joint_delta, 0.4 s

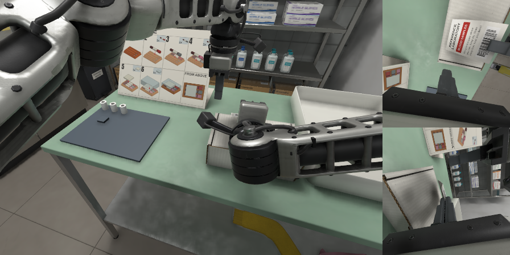R joints 94 19 -106 120 19 -95 18, 500 -29 151, 94 -2 -35, 35 0 94, 0. L joints 111 -2 -125 39 -50 86 122, 581 49 163, 0 0 -100, -100 2 0, 0. Torso joints 330. Base. Head 13 39. Camera 123 20 413, 75 18 -64, 23 -97 0

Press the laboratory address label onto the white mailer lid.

R474493479505469487520500 L481468502476499495513500 B500500500 E501500
